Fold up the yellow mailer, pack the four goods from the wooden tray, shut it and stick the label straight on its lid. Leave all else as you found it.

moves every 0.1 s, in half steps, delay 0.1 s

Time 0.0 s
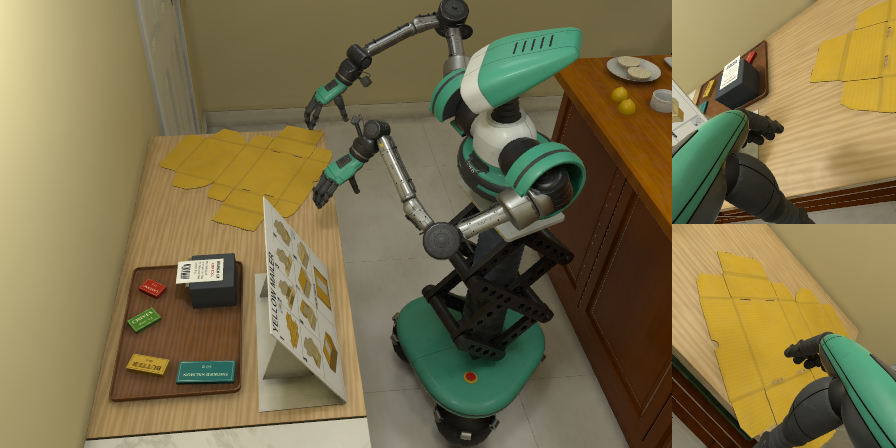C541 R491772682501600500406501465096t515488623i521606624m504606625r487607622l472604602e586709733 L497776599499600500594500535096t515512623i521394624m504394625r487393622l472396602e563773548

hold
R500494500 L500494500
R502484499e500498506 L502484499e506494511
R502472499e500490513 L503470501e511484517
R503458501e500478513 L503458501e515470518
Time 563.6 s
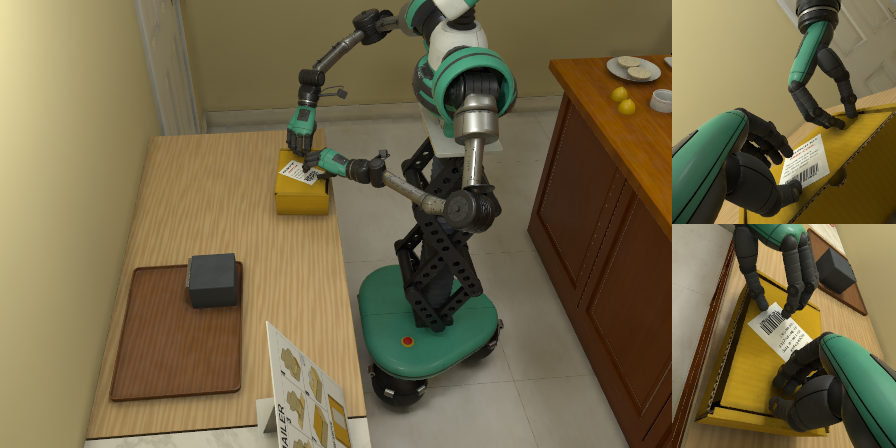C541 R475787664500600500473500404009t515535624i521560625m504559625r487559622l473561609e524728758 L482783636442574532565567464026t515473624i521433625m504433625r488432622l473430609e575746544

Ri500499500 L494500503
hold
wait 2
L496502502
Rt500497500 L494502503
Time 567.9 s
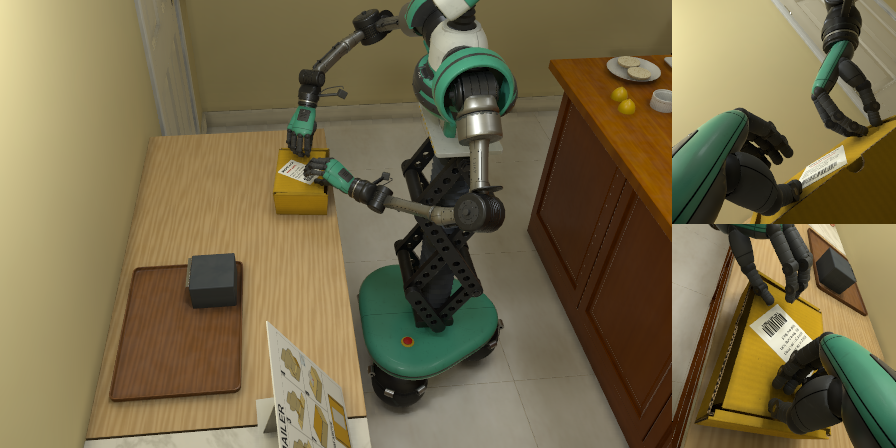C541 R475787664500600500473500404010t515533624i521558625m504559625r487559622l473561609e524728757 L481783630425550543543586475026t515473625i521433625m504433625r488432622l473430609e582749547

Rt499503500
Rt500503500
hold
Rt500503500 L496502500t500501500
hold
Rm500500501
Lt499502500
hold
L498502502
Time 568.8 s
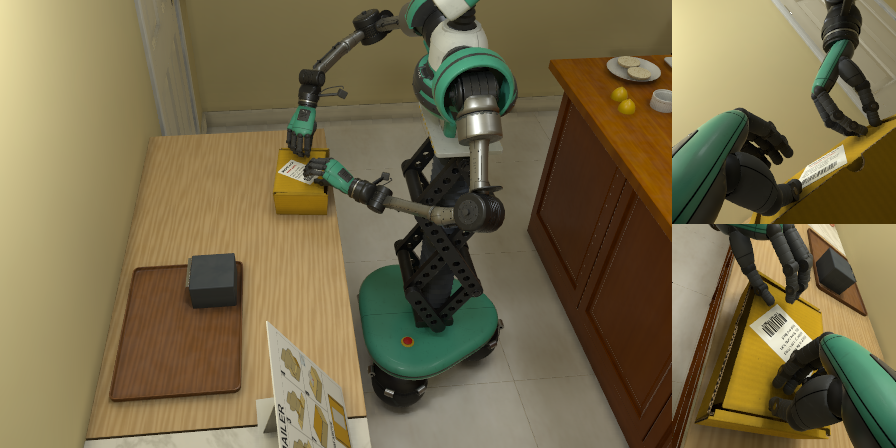C541 R475787664500600500473500404009t515535625i521559625m504559626r487559622l473561609e524728757 L481783630425550543543586475025t515473624i521433625m504433625r488432622l473430609e582749547

Rt500503499 L496504502t499503500
Rm499499500 L494504502
L494502503
L494502503
L492502503t500504501
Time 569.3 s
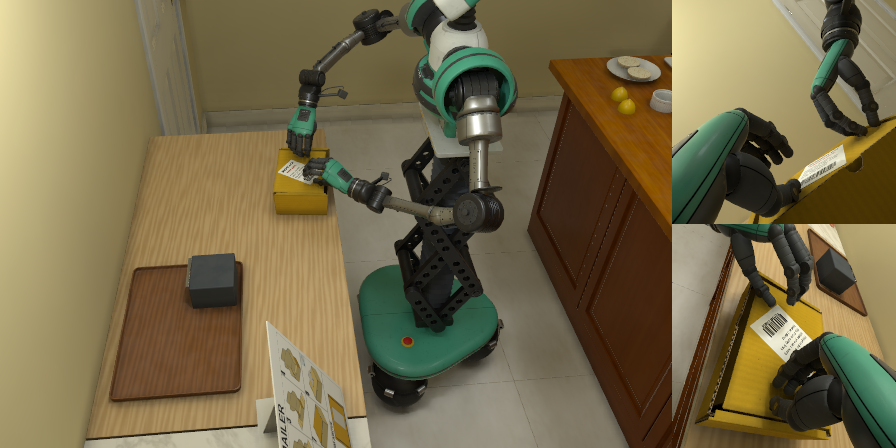C541 R475787664500600500473500404008t514536624i521559625m503559625r487559622l473561609e524728757 L480783631425550543543587475025t514472624i521433625m504433625r488432622l473430609e582750547

Rt501502499 L492502503t500504501
Rm501500500
Rt501501499 Lt500504501
Rm501500501 Lt500505501
hold
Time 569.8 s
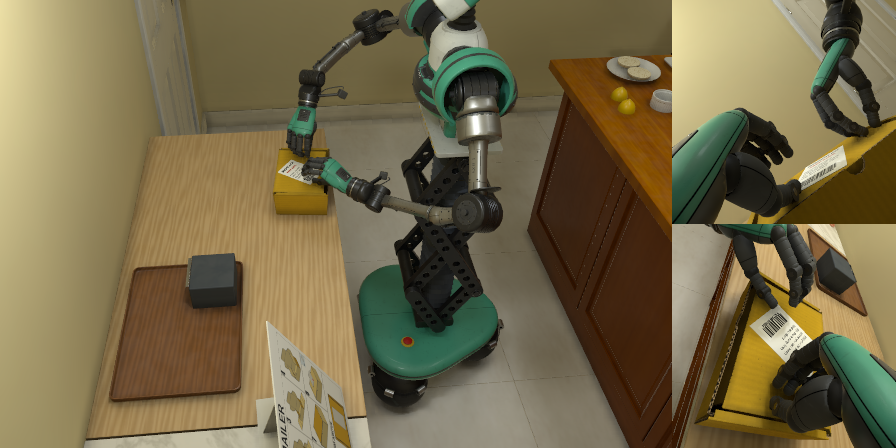C541 R475787664500600500473500404007t515536624i521558625m504558625r487559622l473561609e524728757 L480783631425550543543587475026t515473624i521433625m504433625r488432622l473430609e581750548

Rt501501500 Lt501505501
Ri500500501
Rt501500501 L496504502
hold
Rt500499500m500502501 L494504503t500505501
Rt499498500i500501500
Ri500502500
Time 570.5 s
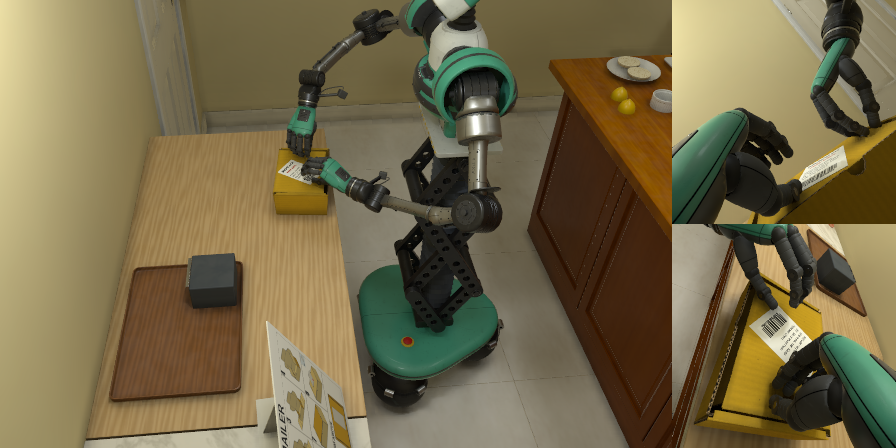C541 R475787664500600500473499404006t516537624i521558626m504557625r487559622l473561609e524728757 L479783631425550543543587475026t515473624i521433625m504433625r488432622l473430609e581750548

Lt500506501
Rm499503501
Rt499499501
L498504500
Rt499498501 L502504498
L504504496
L506504497t499507501
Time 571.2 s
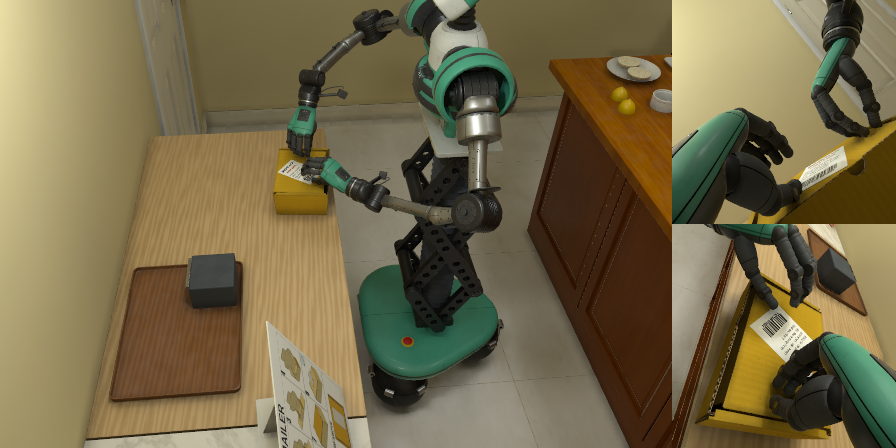C541 R475787664500600500473500404007t515537624i521559625m504559625r487559622l473561609e524728757 L479783631425550543543587475026t515473624i521433625m504433625r488432622l473430609e581750548

Rt499496501 L504504496497500494500
Rm500502502 L496504502488498481500
L494502505486500477500
Rt499495501 L496502506493502485500
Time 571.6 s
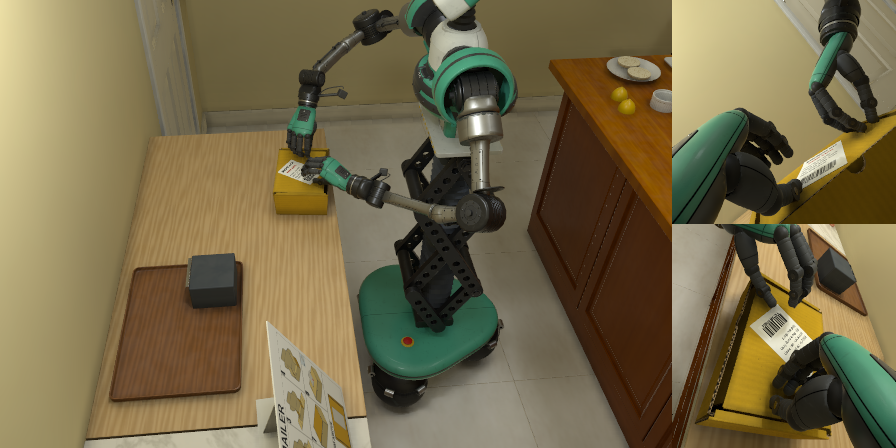C541 R475787664500600500473500404007t515537624i521559625m504558625r487559622l473561609e524728757 L480783631429558540550581471025t515473624i521433625m504433625r488432622l473430609e584750548

L496502502
Lt500507501
Rm501503502
Rt499495501
Rm500504502
hold
Ri501500501 L496504502t500507501
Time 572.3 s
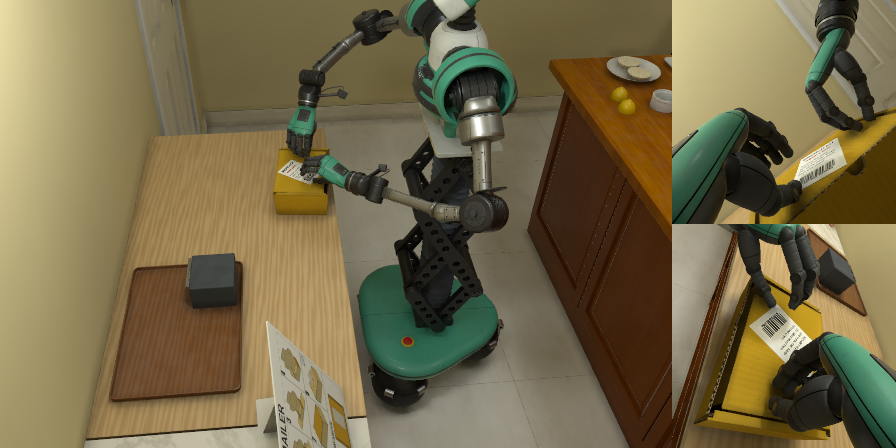C541 R475787664500600500473500404007t515536624i521559625m504557625r487559622l473561609e524728757 L479783631432561540553579470026t515474624i521433625m504433625r488432622l473430609e586752550

Rt499495501
Rt499495501m500505501 L496504502
L494506503
hold
hold
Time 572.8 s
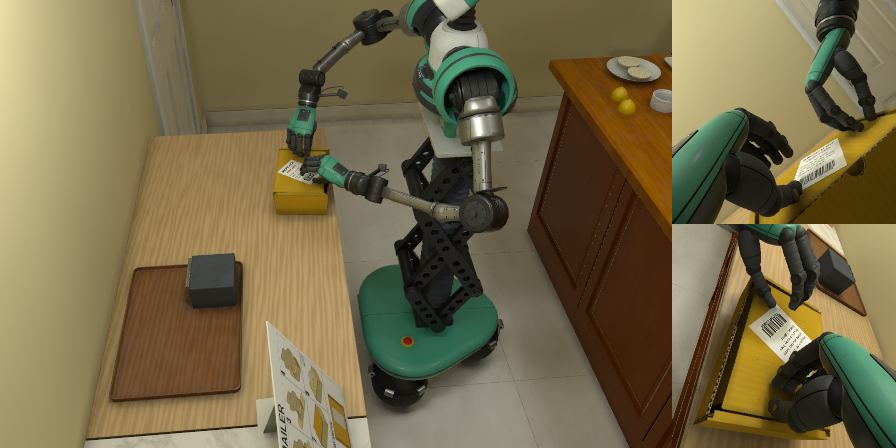C541 R475787664499600500473500404011t515534625i522558626m504560626r487559622l473561609e524728757 L479783632432561540553579470027t515474624i521433625m504433625r488432622l473430609e586752550

Rt499498501i499500500
Rm500501501 Lt500506501
hold
Rt500498500i500500499m500500501
Rm500499500 L494506503
Rt500499500 L494504503
Rt501499500m500499500 Lt500505501
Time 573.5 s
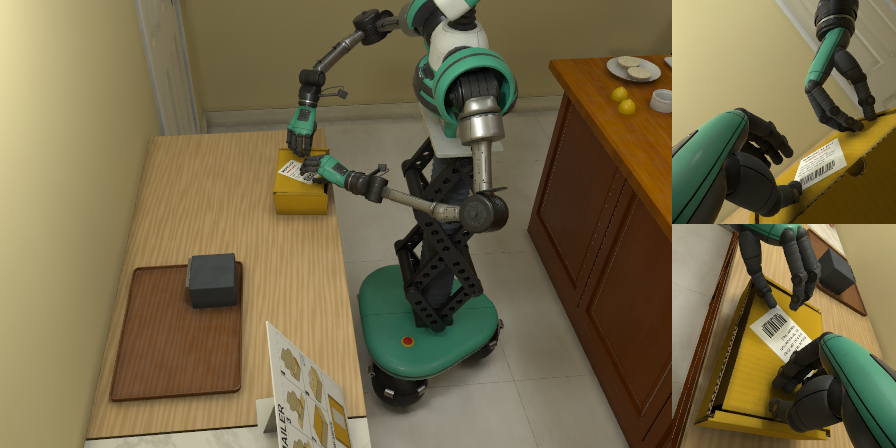C541 R475787663499600500473500404011t514534625i521558625m504561626r487559622l473561609e524728757 L479783632432561540553579469027t515474624i521433625m504433625r488432622l473430609e586752551

Rt501500500m500498500 L494504503
hold
L494504503
Rt501501500 L494502503t501504501
Rm500499500 Lt501503501
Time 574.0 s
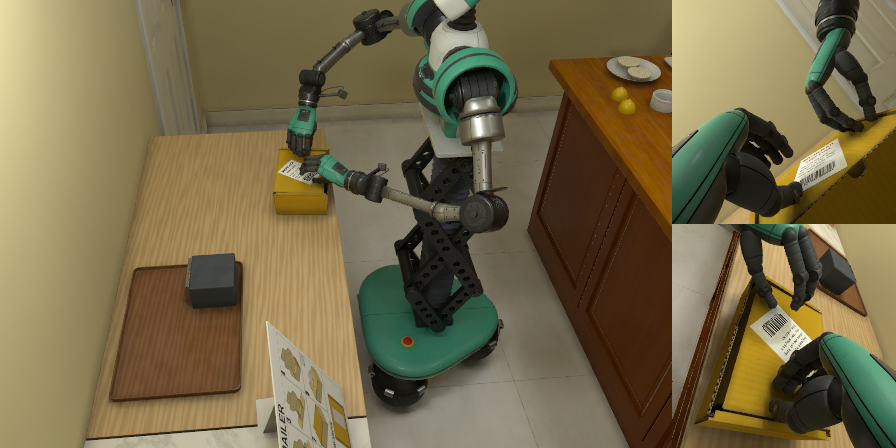C541 R475787664499600500473500404010t514534624i521558625m504559625r487559622l473561609e524728757 L479783632432562540553579469028t515475625i521433625m504433625r488432622l473430609e586753551

Le503504506
Rt502501500m500498500 L494502502t501502500
Lt501502500
Rt502501500 Lt501501500
